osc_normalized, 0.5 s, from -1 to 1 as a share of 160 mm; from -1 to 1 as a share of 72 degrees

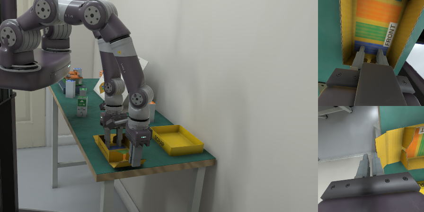R 483 -316 854, -1 0 -100, -46 89 0, 13. L 382 -118 815, 6 -12 -99, -89 -46 0, 35. Base. Camera 539 -1290 1367, 0 95 -31, 99 3 10

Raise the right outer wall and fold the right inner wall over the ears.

[0.055, -0.099, -0.234, 0.000, 0.000, 0.000, 0.73, 0.000, 0.000, 0.000, 0.000, 0.000, 0.000, 0.25, 0.000, 0.000, 0.000]
